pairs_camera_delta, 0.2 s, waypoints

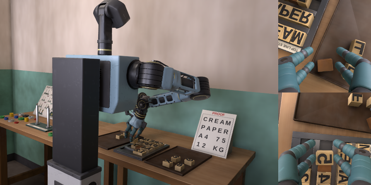R -41 245 1371, -33 86 39, 53 -18 83, 36, tips 19 -26 131, 19 26 131, -19 26 131, -19 -26 131. L -26 242 1553, -17 93 -32, -95 -7 29, 47, tips 19 31 131, 19 -31 131, -19 -31 131, -19 32 131. Base. Camera 484, 4 -99 -12

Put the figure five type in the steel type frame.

R: position x=-14 y=+1 z=+16 rotation rx=+0.5 ry=+3.5 rz=+0.5 grip=+1 thumb thumb_x=+0 thumb_y=+0 thumb_z=+0 index index_x=+0 index_y=+0 index_z=+0 middle middle_x=+0 middle_y=-5 middle_z=-1 ring ring_x=+0 ring_y=+5 ring_z=-1 | L: position x=+1 y=+1 z=+3 rotation rx=+0.2 ry=-4.7 rz=-0.6 grip=+1 thumb thumb_x=+0 thumb_y=+1 thumb_z=+0 index index_x=+0 index_y=+0 index_z=+0 middle middle_x=+0 middle_y=+0 middle_z=+0 ring ring_x=+0 ring_y=+0 ring_z=+0 | base forward=+0 left=+0 turn_left=+0.0
